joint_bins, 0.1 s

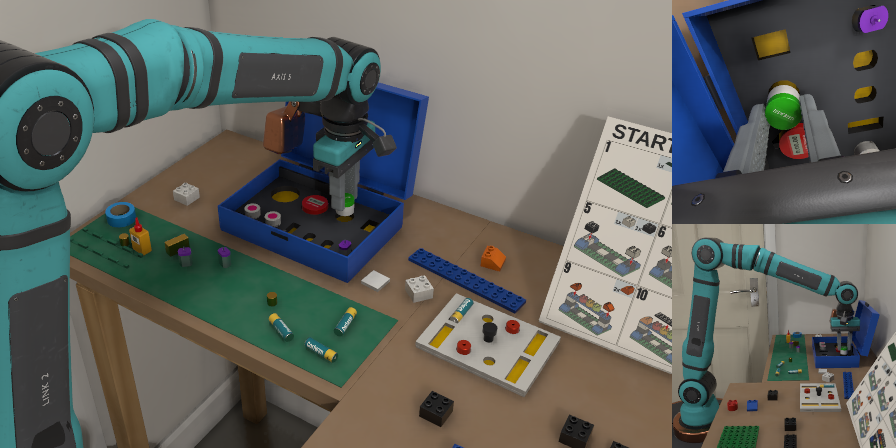R joints 3 7 105 0 68 -94, 707 -31 838, 0 0 -100, -100 -2 0, 29. Camera -196 -624 1582, 67 45 -59, 56 -83 0

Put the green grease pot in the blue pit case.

128 128 129 128 127 128 43
